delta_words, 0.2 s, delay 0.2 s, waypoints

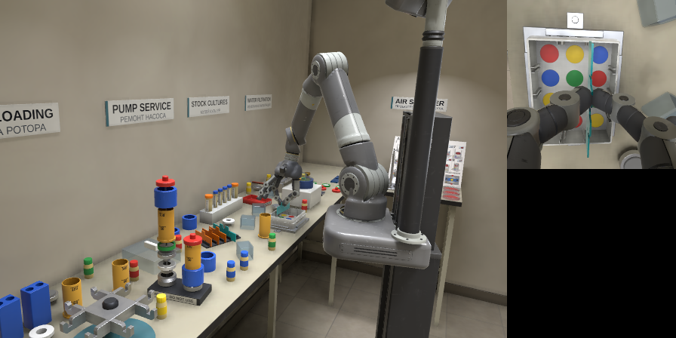R 139 490 1591, -16 98 -11, -88 -9 46, 0, tips 0 -11 175, 30 95 176, 0 8 177, -30 95 176. Base. Camera 595, 1 22 98, 100 -3 0

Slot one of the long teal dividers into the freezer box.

R right 2 down 4 away 2 tipaway 0t500515493i500500500m500477488r500500500
